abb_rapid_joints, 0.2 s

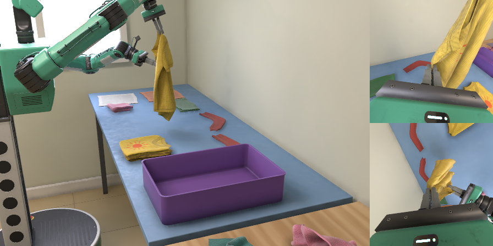R joints 124 7 -97 64 103 -95 157, 682 2 510, 33 -8 -94, -92 20 -34, 3. L joints 66 41 -59 117 37 -55 41, 675 85 333, 80 -49 -35, -54 -84 -4, 3. Torso joints 637. Base. Camera 166 -1900 740, 30 89 -34, 95 -32 -2
T_ROB_R: MoveAbsJ [124.1,6.8,-97.2,63.5,102.6,-95.4,157.4], vmax, fine, tool0;
T_ROB_R: g_MoveTo 3.1;
T_ROB_L: MoveAbsJ [66.1,41.3,-58.6,116.7,36.6,-55.0,40.7], vmax, fine, tool0;
T_ROB_L: g_MoveTo 2.9;
Set_torso [636.6];
Set_base [0.0,0.0,0.0];

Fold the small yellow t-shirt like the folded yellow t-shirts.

T_ROB_R: MoveAbsJ [124.1,7.0,-97.1,63.8,102.2,-94.9,156.6], vmax, fine, tool0;
T_ROB_R: g_MoveTo 1.9;
T_ROB_L: MoveAbsJ [69.4,43.8,-59.4,114.7,47.5,-52.3,32.7], vmax, fine, tool0;
T_ROB_L: g_MoveTo 5.8;
Set_base [0.1,0.0,0.0];
